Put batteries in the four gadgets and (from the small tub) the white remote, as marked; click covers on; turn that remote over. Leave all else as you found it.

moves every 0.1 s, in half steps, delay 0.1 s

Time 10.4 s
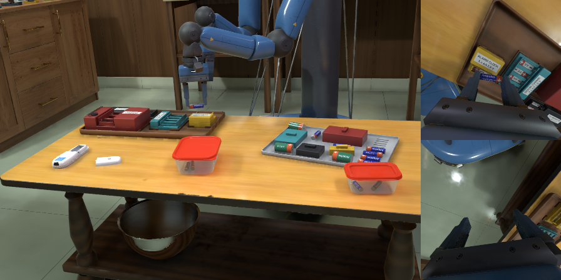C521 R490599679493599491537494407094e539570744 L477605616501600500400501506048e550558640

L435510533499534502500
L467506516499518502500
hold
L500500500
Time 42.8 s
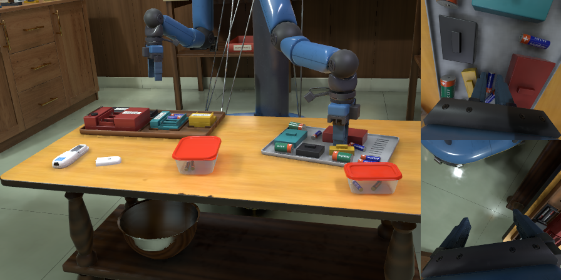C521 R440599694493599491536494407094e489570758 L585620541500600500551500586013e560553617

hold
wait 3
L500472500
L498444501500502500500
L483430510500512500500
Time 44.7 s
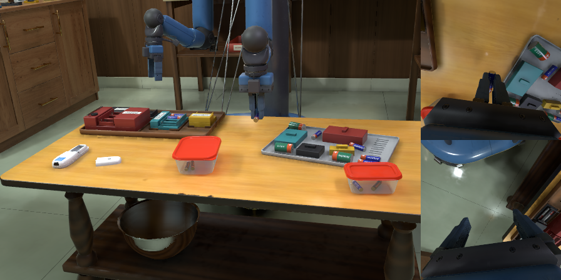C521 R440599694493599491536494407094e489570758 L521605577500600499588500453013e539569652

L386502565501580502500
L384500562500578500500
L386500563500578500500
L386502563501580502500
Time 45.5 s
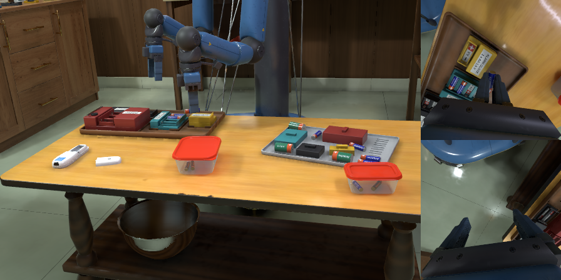C521 R440599694493599491536494407094e489570758 L476606603500600500498500400013e531569656

L437514535501542502500
L466508518499522502500
L488502505500508500500
hold
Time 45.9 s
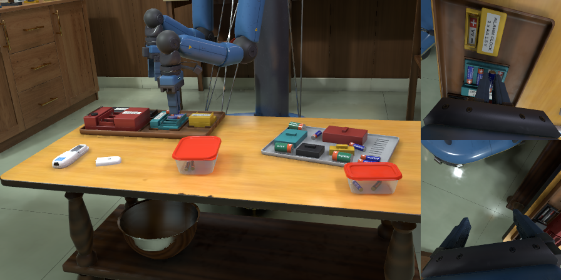C521 R440599694493599491536494407094e489570758 L465609609500600500472500404013e527568655

hold
hold
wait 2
L498512501499500502500
L495524503499500504500
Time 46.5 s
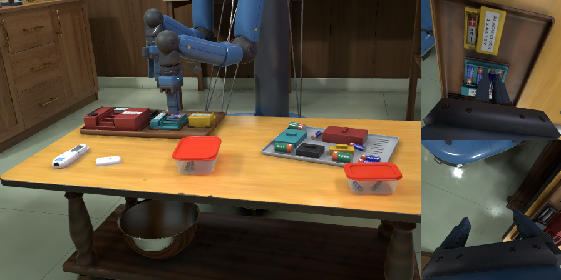C521 R440599694493599491536494407094e489570758 L465609609500600500471500404013e527568655

L497526503
L498520501499500502510
L500510500499500502503
L502504501
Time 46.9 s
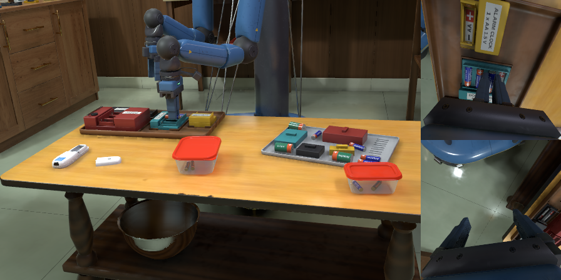C521 R440599694493599491536494407094e489570758 L464614609498600500471499404013e529568656

hold
hold
hold
hold
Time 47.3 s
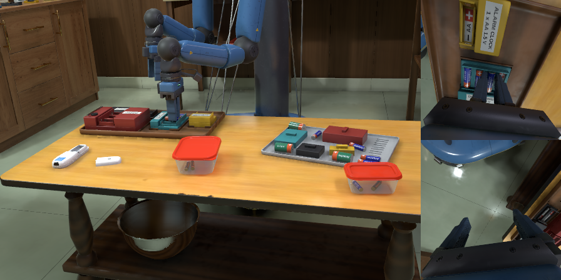C521 R440599694493599491536494407094e489570758 L464614609498600500471499404016e529568656

hold
L500492500
L500484500
L500480500
L499482498
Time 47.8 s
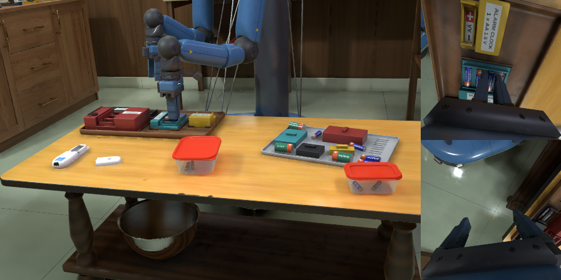C521 R440599694493599491536494407094e489570758 L464612609498600500471499404016e528568656

L490490491501500498500
L481498485501500496500
L485506488
L495514495
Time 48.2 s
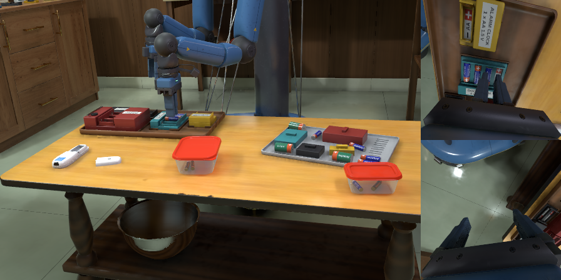C521 R440599694493599491536494407094e489570758 L461611607500600500471500404016e525567653

L500518500
L502522501
L502526501
L501530502
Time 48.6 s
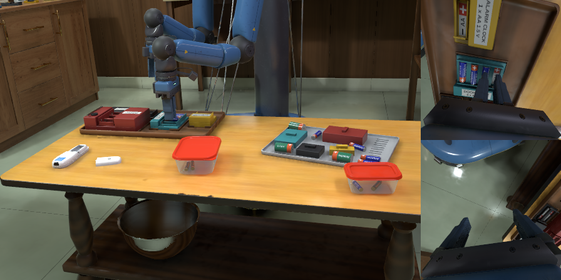C521 R440598694493599491536494407094e489570758 L461614607499600500471500404016e525567653

L501524502
hold
hold
L501496502
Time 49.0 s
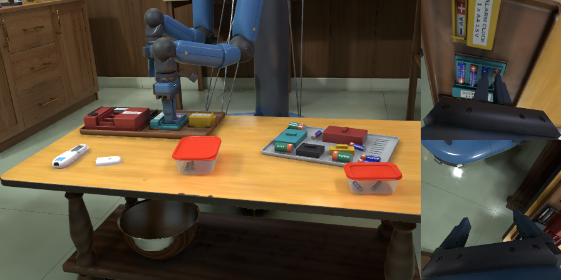C521 R440598694493599491536494407094e489570758 L461614607500600500471500404016e525567653

L508470500498498499500
L533452484498484501500
L565452467499466502500
L591472454500454500500
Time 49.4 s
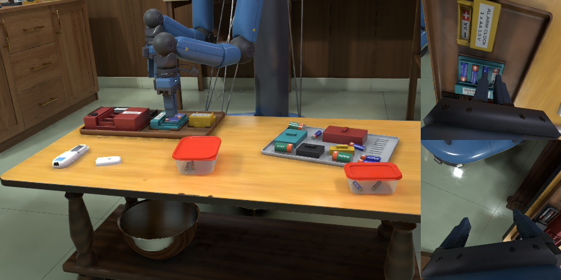C521 R440599694493599491536494407094e489570758 L466607604499600500480500402016e528568653

L606494445500446500500
L611502442500442500500
L612502443501442498500
L612502443501442498500
